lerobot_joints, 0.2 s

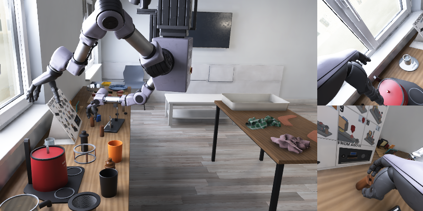R joints 29 7 57 -13 -54 33, 632 -389 69, 0 -1 -100, 87 -50 0, 44, tips 15 17 124, 23 77 125, 5 77 125, -11 40 66, -27 38 59. L joints -25 133 126 52 -26 87, 517 347 406, 0 0 -100, -100 0 0, 96, tips 15 12 123, 26 -105 124, 5 -106 125, -16 -106 122, -40 -102 103. Torso joints 774. Base. Camera -185 1430 743, 17 -95 -28, -98 -18 3
{"right_j1.pos": 28.8, "right_j2.pos": 7.2, "right_j3.pos": 57.5, "right_j4.pos": -13.1, "right_j5.pos": -53.9, "right_j6.pos": 32.7, "right_grip.pos": 46, "right_thumb_x.pos": 14.7, "right_thumb_y.pos": 17.2, "right_thumb_z.pos": 124.2, "right_index_x.pos": 23.2, "right_index_y.pos": 76.6, "right_index_z.pos": 125.3, "right_middle_x.pos": 5.0, "right_middle_y.pos": 76.6, "right_middle_z.pos": 125.2, "right_ring_x.pos": -11.3, "right_ring_y.pos": 39.9, "right_ring_z.pos": 65.8, "right_little_x.pos": -27.1, "right_little_y.pos": 37.6, "right_little_z.pos": 59.1, "left_j1.pos": -25.3, "left_j2.pos": 132.8, "left_j3.pos": 126.3, "left_j4.pos": 51.8, "left_j5.pos": -25.7, "left_j6.pos": 87.5, "left_grip.pos": 100, "left_thumb_x.pos": 15.0, "left_thumb_y.pos": 12.0, "left_thumb_z.pos": 123.1, "left_index_x.pos": 25.9, "left_index_y.pos": -105.4, "left_index_z.pos": 124.4, "left_middle_x.pos": 5.0, "left_middle_y.pos": -106.2, "left_middle_z.pos": 125.3, "left_ring_x.pos": -16.1, "left_ring_y.pos": -106.3, "left_ring_z.pos": 121.7, "left_little_x.pos": -39.7, "left_little_y.pos": -102.0, "left_little_z.pos": 103.2, "t1.pos": 773.8, "forward.pos": 0.0, "left.pos": 0.0, "turn_left.pos": 0.0}

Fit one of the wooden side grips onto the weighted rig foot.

{"right_j1.pos": 28.8, "right_j2.pos": 7.2, "right_j3.pos": 57.5, "right_j4.pos": -13.1, "right_j5.pos": -53.9, "right_j6.pos": 32.6, "right_grip.pos": 37, "right_thumb_x.pos": 14.7, "right_thumb_y.pos": 21.8, "right_thumb_z.pos": 124.2, "right_index_x.pos": 23.2, "right_index_y.pos": 72.0, "right_index_z.pos": 125.3, "right_middle_x.pos": 5.0, "right_middle_y.pos": 72.0, "right_middle_z.pos": 125.2, "right_ring_x.pos": -11.4, "right_ring_y.pos": 39.9, "right_ring_z.pos": 65.8, "right_little_x.pos": -27.1, "right_little_y.pos": 37.6, "right_little_z.pos": 59.2, "left_j1.pos": -25.3, "left_j2.pos": 132.8, "left_j3.pos": 126.3, "left_j4.pos": 51.8, "left_j5.pos": -25.7, "left_j6.pos": 87.5, "left_grip.pos": 100, "left_thumb_x.pos": 15.0, "left_thumb_y.pos": 12.0, "left_thumb_z.pos": 123.1, "left_index_x.pos": 25.9, "left_index_y.pos": -105.4, "left_index_z.pos": 124.4, "left_middle_x.pos": 5.0, "left_middle_y.pos": -106.2, "left_middle_z.pos": 125.3, "left_ring_x.pos": -16.1, "left_ring_y.pos": -106.3, "left_ring_z.pos": 121.7, "left_little_x.pos": -39.7, "left_little_y.pos": -102.0, "left_little_z.pos": 103.2, "t1.pos": 773.8, "forward.pos": 0.0, "left.pos": -0.1, "turn_left.pos": 0.0}
